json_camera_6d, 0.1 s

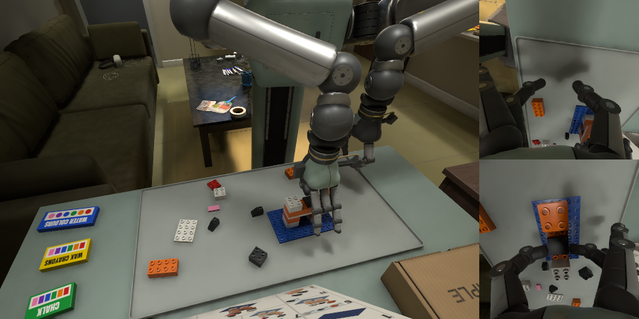R 176 103 610, 3 76 65, 23 63 -74, 29, tips 0 -25 129, 23 85 142, 0 22 130, -23 79 145. L 327 -5 720, 1 73 69, 26 66 -70, 43, tips 0 31 145, 23 -103 129, 0 -30 147, -23 -100 131. Base. Camera 560, -3 -76 -65
{"right": {"position": [0.176, 0.103, 0.610], "rotation": [0.972, -0.174, 0.157, 0.232, 0.631, -0.740], "gripper": 0.029, "thumb": [0.000, -0.025, 0.129], "index": [0.023, 0.085, 0.142], "middle": [0.000, 0.022, 0.130], "ring": [-0.023, 0.079, 0.145]}, "left": {"position": [0.327, -0.005, 0.720], "rotation": [0.964, -0.188, 0.186, 0.265, 0.662, -0.701], "gripper": 0.043, "thumb": [0.000, 0.031, 0.145], "index": [0.023, -0.103, 0.129], "middle": [0.000, -0.030, 0.147], "ring": [-0.023, -0.100, 0.131]}, "base": [0.000, 0.000, 0.000]}

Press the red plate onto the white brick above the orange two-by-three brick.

{"right": {"position": [0.171, 0.093, 0.606], "rotation": [0.964, -0.195, 0.183, 0.266, 0.626, -0.733], "gripper": 0.040, "thumb": [0.000, -0.030, 0.129], "index": [0.023, 0.097, 0.133], "middle": [0.000, 0.028, 0.130], "ring": [-0.023, 0.093, 0.137]}, "left": {"position": [0.327, -0.005, 0.720], "rotation": [0.964, -0.190, 0.186, 0.265, 0.662, -0.701], "gripper": 0.043, "thumb": [0.000, 0.031, 0.145], "index": [0.023, -0.103, 0.129], "middle": [0.000, -0.030, 0.147], "ring": [-0.023, -0.104, 0.128]}, "base": [0.000, 0.000, 0.000]}
